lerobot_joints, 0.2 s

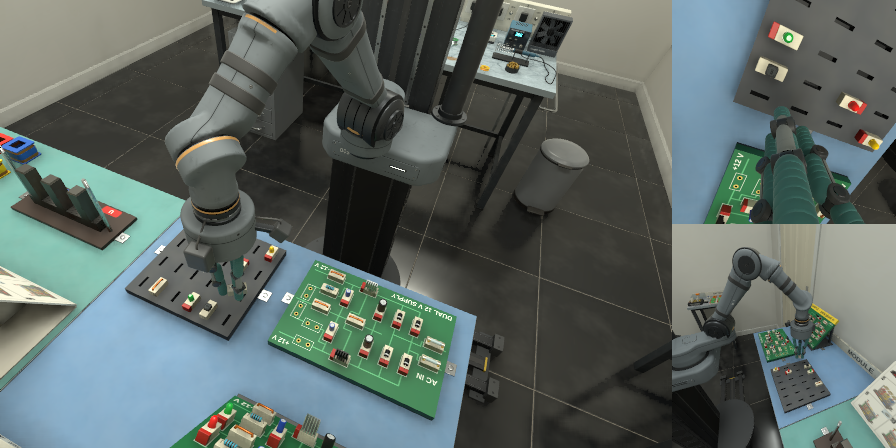R joints -13 29 29 106 -14 52 -7, 560 -71 887, 1 0 -100, -39 -92 0, 19. Torso joints 710. Base. Camera 843 193 1466, -65 -20 -73, -39 92 9
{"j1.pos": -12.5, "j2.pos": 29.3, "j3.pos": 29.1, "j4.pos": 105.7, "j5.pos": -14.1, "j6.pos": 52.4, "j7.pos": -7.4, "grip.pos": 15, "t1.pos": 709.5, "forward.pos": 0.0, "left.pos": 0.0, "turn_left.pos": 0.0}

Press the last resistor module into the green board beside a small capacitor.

{"j1.pos": -21.7, "j2.pos": 33.2, "j3.pos": 27.1, "j4.pos": 109.3, "j5.pos": -13.2, "j6.pos": 50.8, "j7.pos": 20.0, "grip.pos": 0, "t1.pos": 709.5, "forward.pos": 0.0, "left.pos": -0.1, "turn_left.pos": 0.0}
